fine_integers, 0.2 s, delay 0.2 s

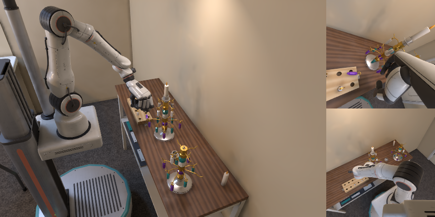R 435 50 140, -16 -13 -98, 69 -72 -1, 12, tips 25 43 155, 25 91 156, 9 62 106, -14 57 94, -30 56 84. Base. Camera 170 -952 945, 30 74 -60, 93 -36 3
43515,4951,14046,28392,11458,-2999,1244,2480,4259,15453,2485,9093,15597,890,6172,10573,-1433,5698,9376,-3022,5569,8448,0,0,0

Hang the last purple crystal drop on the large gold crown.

45837,7919,11209,27020,14394,-2306,1235,2488,4268,15453,2473,9111,15603,883,6164,10575,-1460,5698,9350,-3037,5580,8432,-7,4,0
